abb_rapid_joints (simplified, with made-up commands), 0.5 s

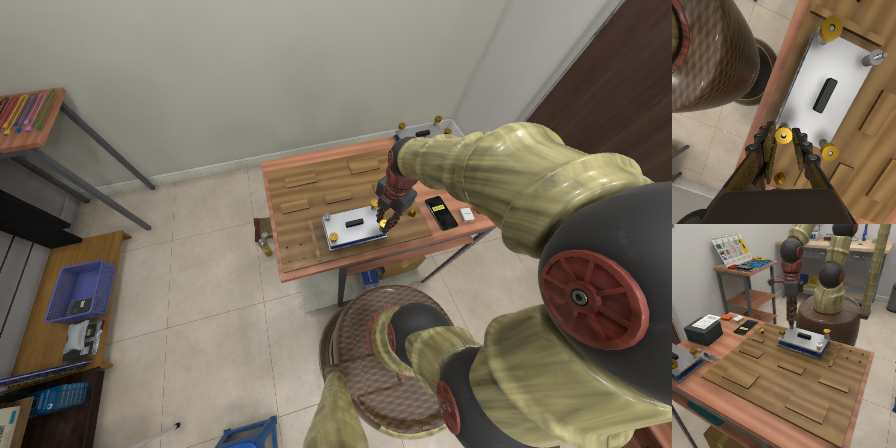R joints 8 -22 31 124 0 47 -127, 354 -46 104, 0 0 -100, 88 48 0, 25. Torso joints 100. Camera 37 178 753, 46 -10 -88, -21 -98 0
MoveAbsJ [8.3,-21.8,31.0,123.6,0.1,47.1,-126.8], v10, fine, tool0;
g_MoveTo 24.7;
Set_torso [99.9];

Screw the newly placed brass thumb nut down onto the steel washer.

MoveAbsJ [8.4,-21.7,30.9,123.7,0.2,47.2,-62.2], v10, fine, tool0;
g_MoveTo 15.0;
